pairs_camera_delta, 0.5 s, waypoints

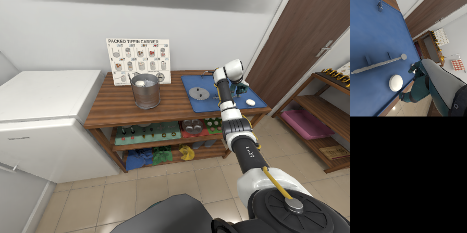R 375 -124 732, 11 81 58, 77 -44 46, 43, tips 15 7 125, 15 86 125, 6 44 74, -10 40 66, -21 39 59. Base. Head -25 40. Camera 508, 6 -68 -73

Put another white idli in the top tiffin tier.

position x=-3 y=+36 z=+38 rotation rx=-0.1 ry=+0.0 rz=+0.0 grip=-1 index index_x=+0 index_y=+0 index_z=+0 middle middle_x=+0 middle_y=+0 middle_z=-1 ring ring_x=+0 ring_y=+0 ring_z=+0 little little_x=+0 little_y=+0 little_z=+0 | base forward=+0 left=+0 turn_left=+0.0
